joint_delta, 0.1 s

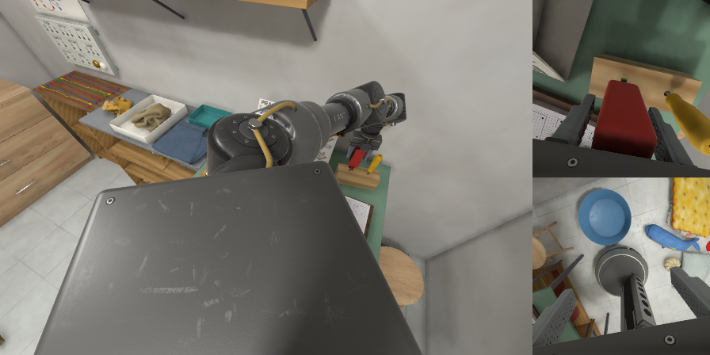R joints 167 61 -135 140 -84 40 -162, 310 -400 545, 0 0 -100, -64 -76 0, 110. L joints 77 38 -132 25 -53 37 -21, 568 619 169, 0 1 -100, 91 -42 0, 60. Torso joints 933. Base. Head 80 52. Camera 63 74 821, 11 60 -79, 98 -17 0

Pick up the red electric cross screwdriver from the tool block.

L500499499499501502501460 B500500500
